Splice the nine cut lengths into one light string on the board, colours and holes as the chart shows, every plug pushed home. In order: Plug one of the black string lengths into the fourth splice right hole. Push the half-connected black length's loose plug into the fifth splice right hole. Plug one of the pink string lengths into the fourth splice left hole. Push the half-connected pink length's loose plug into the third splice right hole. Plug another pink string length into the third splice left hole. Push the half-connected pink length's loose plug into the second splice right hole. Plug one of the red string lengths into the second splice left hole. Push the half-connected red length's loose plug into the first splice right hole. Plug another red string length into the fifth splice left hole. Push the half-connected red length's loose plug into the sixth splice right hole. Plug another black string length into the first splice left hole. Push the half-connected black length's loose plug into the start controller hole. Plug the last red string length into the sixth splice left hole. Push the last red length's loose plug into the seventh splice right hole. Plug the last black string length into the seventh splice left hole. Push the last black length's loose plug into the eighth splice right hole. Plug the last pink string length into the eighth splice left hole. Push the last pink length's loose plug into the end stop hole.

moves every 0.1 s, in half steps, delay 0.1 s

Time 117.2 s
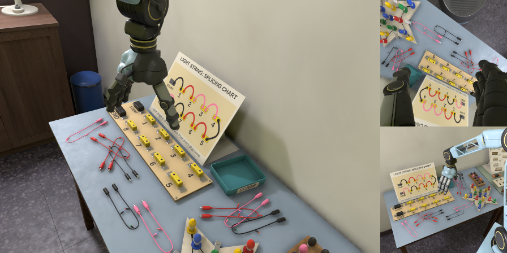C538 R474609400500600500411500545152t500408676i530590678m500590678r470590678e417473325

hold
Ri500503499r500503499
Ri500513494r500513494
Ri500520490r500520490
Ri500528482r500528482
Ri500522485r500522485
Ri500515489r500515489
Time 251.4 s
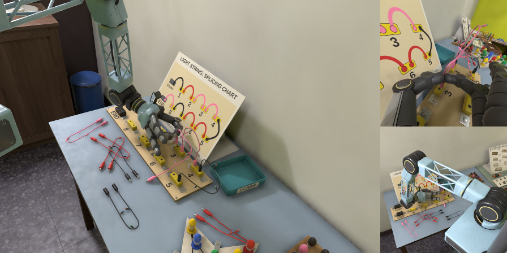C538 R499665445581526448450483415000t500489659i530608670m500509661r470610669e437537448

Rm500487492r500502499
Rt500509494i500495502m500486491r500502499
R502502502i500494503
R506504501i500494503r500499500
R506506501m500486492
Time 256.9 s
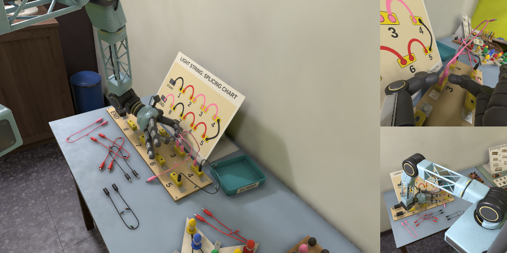C538 R497669446581526447450483415017t500478658i530624657m500519660r470625657e436541449

R455458528509500514500
R448450534515500521500e509406484
R442446537516502525500
R448448534516502525500
R466466522510500516500
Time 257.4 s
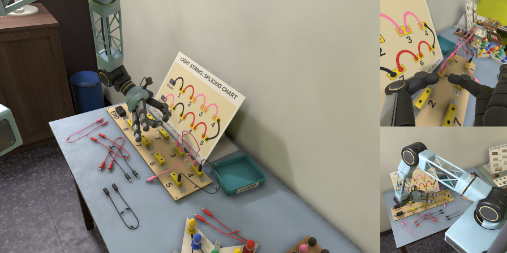C538 R484657455575545452453484413017t500478658i530624657m500519660r470625657e435521447

hold
hold
hold
hold
hold
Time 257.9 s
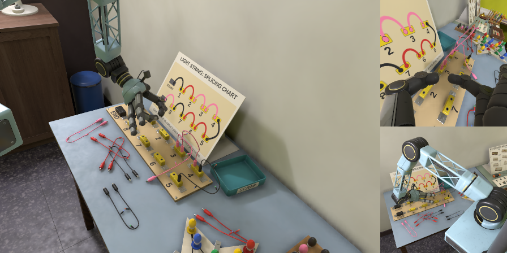C538 R481654457573550453454485412017t500478658i530624657m500519660r470625657e436513445

hold
R504472489501490514500
R505442476502480528500
R507428466503476534500e545374423
R510436459501472535500e549380412
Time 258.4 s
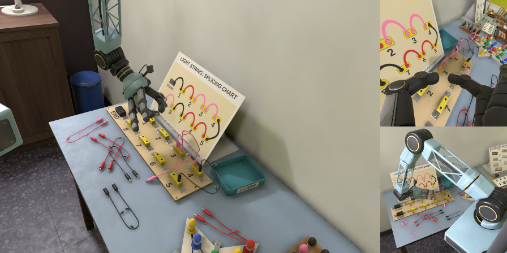C538 R481647454570559461465480408017t500478658i530624657m500519660r470625657e439502439

R512444452504468536500
R514456434506464536500
R519470416506462536500
R520486410507460531500
R520500410508462527500e548444398
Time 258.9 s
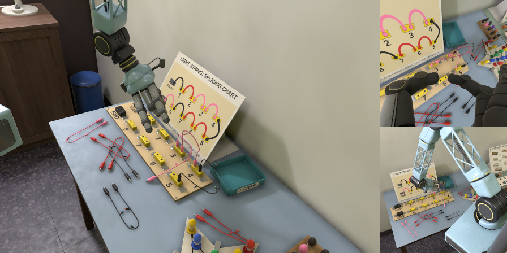C538 R485635437557581485504479402017t500478658i530624657m500519660r470625657e450472413

R516518415509466523500e558474410
R516536423508472519500e570502424
R512558440507480513500e581536448
R509576457506488507500e587566469
R506588470503492503500e583586486
